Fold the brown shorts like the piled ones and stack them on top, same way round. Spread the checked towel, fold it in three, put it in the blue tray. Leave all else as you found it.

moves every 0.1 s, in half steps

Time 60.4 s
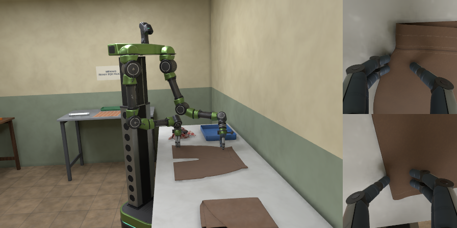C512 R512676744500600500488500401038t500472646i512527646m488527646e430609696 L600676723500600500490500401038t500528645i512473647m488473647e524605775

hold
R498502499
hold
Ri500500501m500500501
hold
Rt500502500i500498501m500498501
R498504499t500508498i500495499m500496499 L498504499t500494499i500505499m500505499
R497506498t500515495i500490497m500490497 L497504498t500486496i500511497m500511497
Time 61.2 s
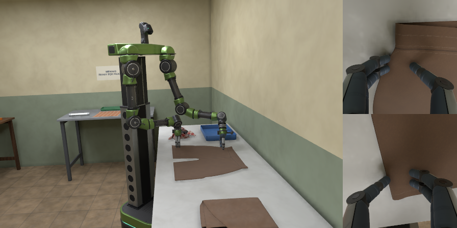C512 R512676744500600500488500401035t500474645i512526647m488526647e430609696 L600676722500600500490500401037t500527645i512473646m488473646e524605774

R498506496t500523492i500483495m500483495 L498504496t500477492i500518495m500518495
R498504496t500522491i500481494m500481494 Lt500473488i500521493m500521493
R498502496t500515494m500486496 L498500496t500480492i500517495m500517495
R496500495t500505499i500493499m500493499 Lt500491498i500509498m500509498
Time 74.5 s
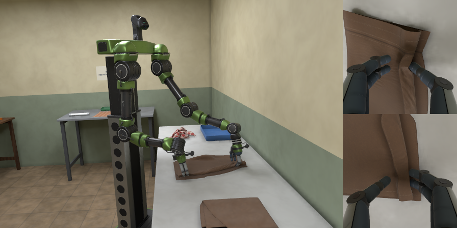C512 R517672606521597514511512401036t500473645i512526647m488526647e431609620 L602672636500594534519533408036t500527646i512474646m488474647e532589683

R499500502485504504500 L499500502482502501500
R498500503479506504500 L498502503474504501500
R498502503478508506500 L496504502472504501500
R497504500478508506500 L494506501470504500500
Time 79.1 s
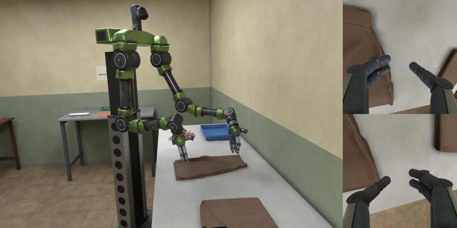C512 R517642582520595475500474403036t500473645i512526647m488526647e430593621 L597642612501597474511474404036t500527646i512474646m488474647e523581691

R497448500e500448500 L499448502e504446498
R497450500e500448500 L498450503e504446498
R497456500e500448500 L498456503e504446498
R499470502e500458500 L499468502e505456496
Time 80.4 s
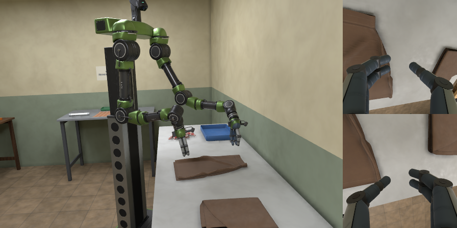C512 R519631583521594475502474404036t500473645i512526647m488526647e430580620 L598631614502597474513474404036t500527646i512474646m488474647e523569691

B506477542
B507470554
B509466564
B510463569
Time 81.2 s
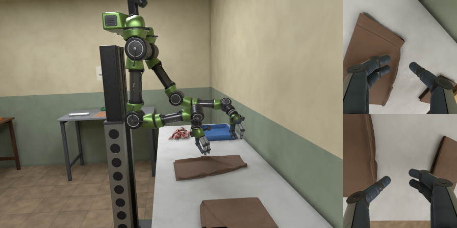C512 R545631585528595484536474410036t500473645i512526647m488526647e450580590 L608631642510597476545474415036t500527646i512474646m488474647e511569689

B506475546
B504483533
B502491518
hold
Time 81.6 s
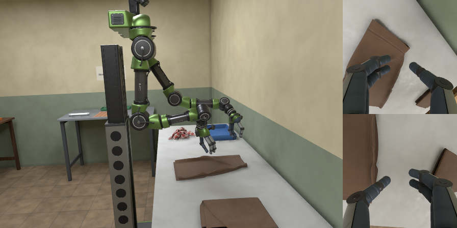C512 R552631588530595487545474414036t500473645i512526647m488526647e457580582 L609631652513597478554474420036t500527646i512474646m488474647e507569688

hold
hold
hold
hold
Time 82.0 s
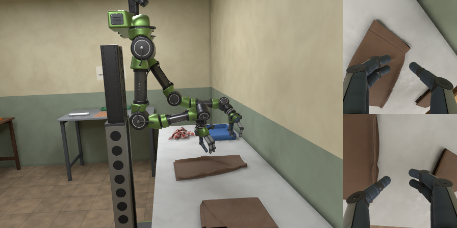C512 R552631589530595487545474414036t500473645i512526647m488526647e457580583 L609631652513597477554474420036t500527646i512474646m488474647e507569688

hold
R499504502500496500500 L492504501506506499500
R498508506499492502500 L484508505510512497500
R500512510496490502500 L477514507514518495500
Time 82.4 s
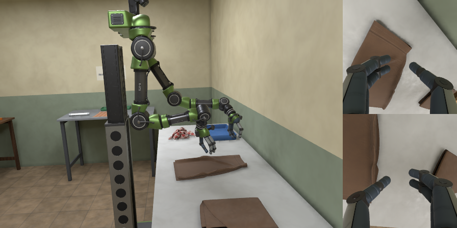C512 R552632589530595487547474416036t500473645i512526647m488526647e457580583 L608632652513597480550477417036t500527646i512474646m488474647e507569688

R502512511496488502500 L474516508516522495500
R502514511496486502500 L475516506516524495500
R502516511498486503500 L474516505519528495500
R502518511498484503500 L471518505519530495500
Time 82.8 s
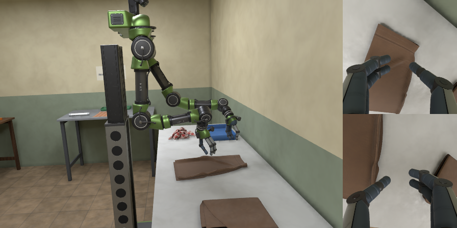C512 R553635591529595488554473421036t500473645i512526647m488526647e459581582 L603635654514598489536485408036t500527646i512474646m488474647e505570687

R503518512498484503500 L467520507519532495500
R502520514498482503500 L466522509519532495500
R502520517498482503500 L464522511519534495500
R502522517496480505500 L464522511519536495500
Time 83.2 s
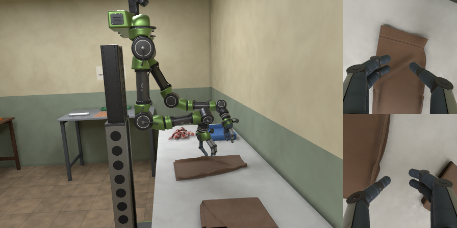C512 R553639593528595489563473427036t500473645i512526647m488526647e462581582 L598639655516599498516495401036t500527646i512474646m488474647e502572687

R502522517495480504500t500499500i500501500m500501500 L463524509521538496500i500499500m500499500
R501524516496478505500 L461524508520540497500
R502524517496478505500 L461524508520540497500
R502522517496478505500 L460524510517542498500
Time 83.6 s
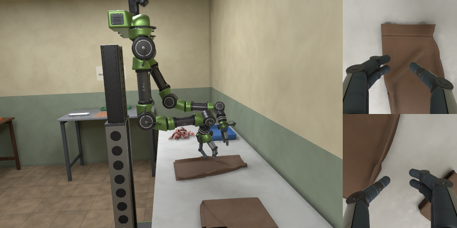C512 R554643596527596490573473437037t500472646i512526647m488526647e465581582 L591644657518598506492507401037t500527646i512473647m488473647e499573686

R501524518496478505500 L459524511517544498500
R501524518498478506500 L457522510517544498500
R501524518498476506500 L458522509516544499500t500501500
R500522520498476506500 L457524507514546501500
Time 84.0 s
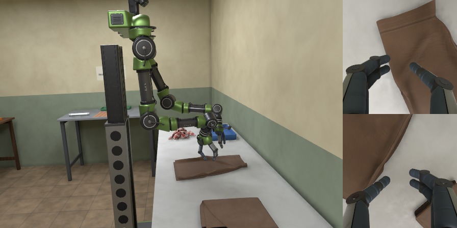C512 R555647599525596492581475447038t500472646i512527647m488527647e469581583 L585648659522597510469516406037t500528646i512473647m488473647e495574686

R500522520498476506500 L457524507512546501500
R500522520498478506500 L456524509512546501500
R498524519498478506500 L456524509510544503500
R498522519498478506500 L456522509509544504500
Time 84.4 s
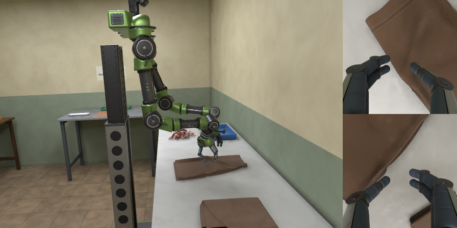C512 R555652603522597494589477461038t500472646i512527647m488527647e473581583 L577653660524597510441523422038t500528646i512473647m488473647e492576686

R498522519500476507500 L457520507508544506500
R498522519500476507500 L457520507508544506500
R498522519500478507500i500501500m500501500 L457522507507544508500
R498520519500478507500 L458520509507542508500
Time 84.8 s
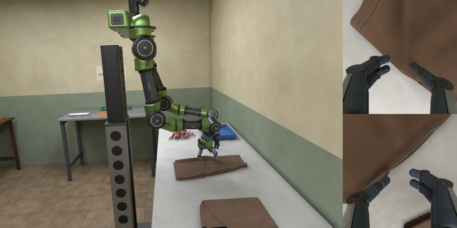C512 R555656606519598497594481473038t500472646i512527647m488527647e478580585 L570656661523597508424523439038t500528646i512473647m488473647e489576686

R497518518500480507500 L458518509504540508500
R498518516500480507500 L458518509503538510500
R496518515500480507500 L460518507503536510500
R498516516500480507500 L461516505502534511500
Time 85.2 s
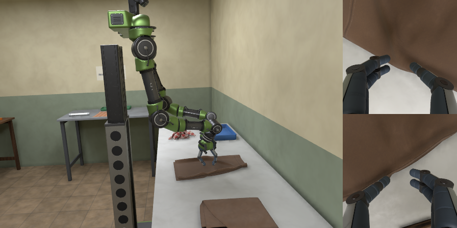C512 R554660609514599498598486487038t500472646i512527647m488527647e482580586 L563660663519598505409519462038t500528646i512473647m488473647e488577686

R498516516500482507500t500499500 L462514507502534511500t500501500i500499500m500499500
R496514515500484507500 L464514508500532510500
R498514513501484506500 L465514506500530510500
R496512512499484504500 L466512505500526510500
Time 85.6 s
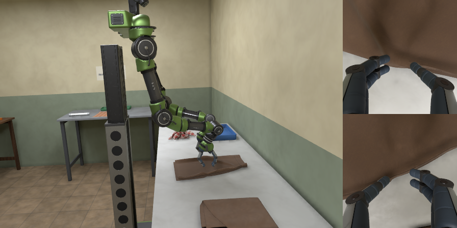C512 R554662611511599499599489495039t500471646i512527647m488527647e486579588 L557663664514599502403514479039t500529646i512472647m488472647e487577686

R496510512499486504500 L469510504500524510500
R497510510499488504500 L472508504500522510500
R497508508501490506500 L476508505498518509500
R498506506500492503500 L485504504499512504500
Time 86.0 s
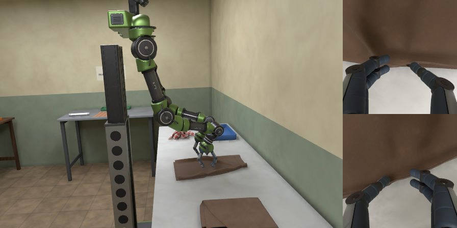C512 R554665613507600500600493504039t500471646i512527647m488527647e489578589 L552665664508600500401508493040t500529646i512472647m488472647e487577686

L492502501500506503500
hold
L498498499
hold
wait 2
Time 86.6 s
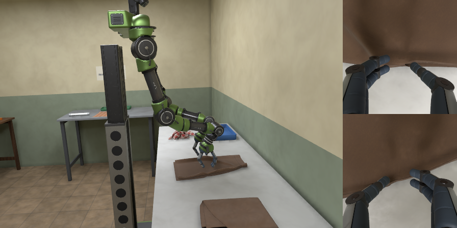C512 R554665614507600500600493506039t500471646i512527647m488527647e490578590 L551665664507600500400507495040t500529646i512472647m488472647e487577686

L499500502
R497500500
hold
L499498502
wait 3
R499502502500500503500 L497504500
R499508502 L497508500500500503500
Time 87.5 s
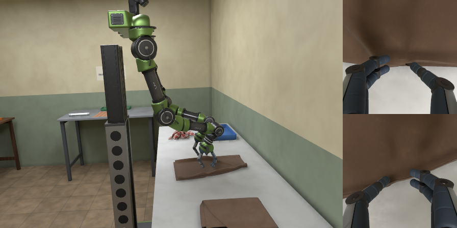C512 R554665614507600500600493505039t500471646i512527647m488527647e490578590 L551665665507600500400507495040t500529646i512472647m488472647e487577686

R500516500501500506500 L500516500499500504500
R498524499501500506500 L500524500500500507500
R500528500501500506500 L500530500
R499530502499500504500 L498530499501500506500
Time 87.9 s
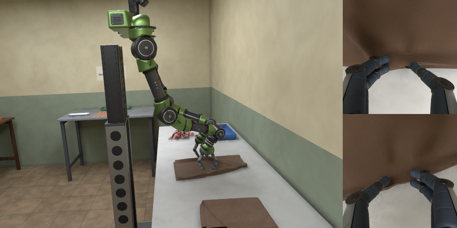C512 R554668614504600501600496505039t500471646i512527647m488527647e494577591 L552668665504600500400504495040t500529646i512472647m488472647e491576685

R499528502499500504500 L497526500501500506500
R497522500499500504500 L497522500499500504500
R498518499499500504500 L497518500
R498512499 L497514500499500502500
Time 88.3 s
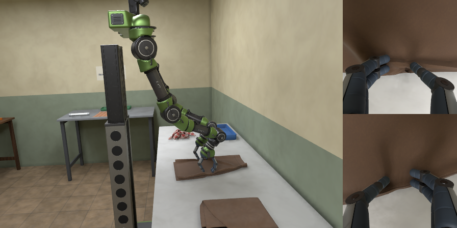C512 R554673614501600500600499505039t500471646i512527647m488527647e499575592 L552673665501600500400501495039t500529645i512472647m488472647e496574684

R498512499 L497514500
R497510500 L498510499
R497508500 L498508499
R497508500 L497508500
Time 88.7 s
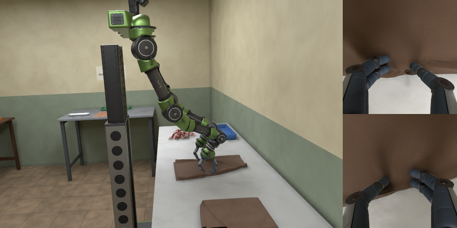C512 R554675614500600500600500505039t500471645i512527646m488527647e501574593 L552675665500600500400500495039t500529645i512473646m488473646e498573683

Ri500501500m500501500 L497508500
R497510500 L497508500
hold
hold
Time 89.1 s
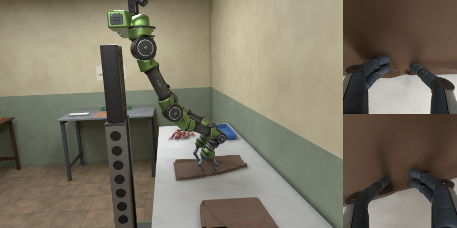C512 R554675614500600500600500505039t500471645i512527646m488527646e502574593 L552675665500600500400500495039t500529645i512473646m488473646e499572683

Rt500507499i500496500m500496500 Lt500493499i500504500m500504500
Rt500514496i500490498m500490498 Lt500487496i500509498m500509498
Rt500521493i500485496m500485496 Lt500482494i500513497m500513497
R496508499t500521492i500483495m500483495 Lt500482494i500515496m500515496
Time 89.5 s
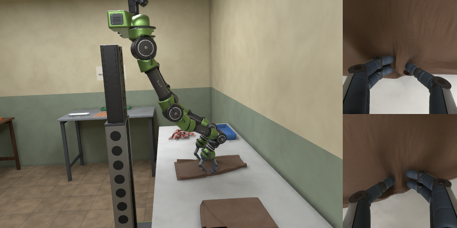C512 R554676614500600500600500505023t500481642i512521644m488521645e502574593 L552676665501600500400501495023t500519643i512479645m488479645e499573683

Rt500514495i500487497m500487497 Lt500488497i500511498m500511498
Rt500503501i500495500m500495500 Lt500497500i500505500m500505500
Rt500498503i500498502m500499502 Lt500500502i500502501m500502501
Rt500495503i500502502m500502502 Lt500503502i500500501m500500501
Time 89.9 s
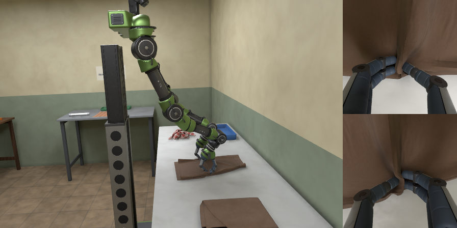C512 R554676614500600500600500505005t500490641i512512643m488512643e502574593 L552676665501600500400501495010t500512642i512485644m488485644e499573683

Rt500491504i500506503m500507503 Lt500507503i500496502m500496502
Rt500488504i500509503m500509503 Lt500510503i500493502m500493502
Rt500489504i500510503m500510503 Lt500510503i500493502m500493502
Rt500490503i500510503m500510503 Lt500508502i500492502m500492502
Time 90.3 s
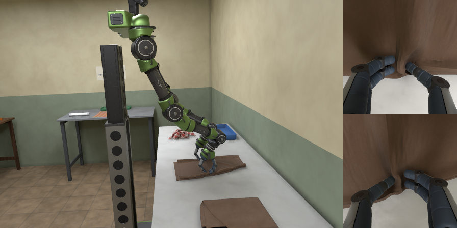C512 R554676614500600500600500505018t500482644i512517645m488516645e502574593 L552676665501600500400500495021t500520644i512482645m488482645e499573683

Rt500491503i500510503m500510503 Lt500507502i500493503m500492503
Rt500491502i500510503m500510503 Lt500507502i500493503
Rt500496501i500505502m500505502 Lt500504501i500495502m500495502
Rt500499500i500503501m500503501 Lt500495499i500502500m500502500
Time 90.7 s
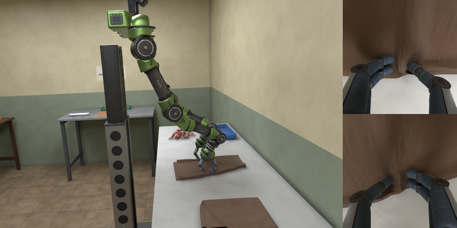C512 R554676614500600500600500505025t500478645i512520646m488519646e502574593 L551676665500600500400500495025t500523645i512481646m488480646e499573683

Rt500505499i500499500m500499500 Lt500487496i500507498m500507498
Rt500509497i500495499m500495499 Lt500483494i500510497m500511497
Rt500515495i500491498m500491498 L497506500t500483493i500512496m500512496
Rt500521491i500485495m500485495 Lt500486494i500512496m500512496
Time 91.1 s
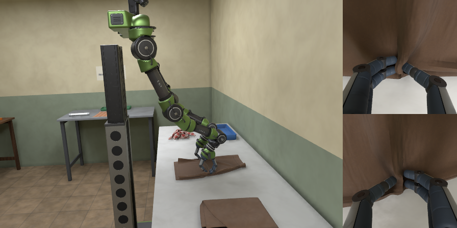C512 R554676614500600500600500505009t500488642i512514644m488514644e502574593 L552676665501600500400500495006t500510641i512487644m488487644e499572683

Rt500520490i500483494m500483494 Lt500487494i500512496m500512496
Rt500515493m500486495 Li500511497m500511497
Rt500509496i500489497m500490497 Lt500490496m500510497
Rt500512495i500488496m500489496 Lt500485493i500514495m500514495
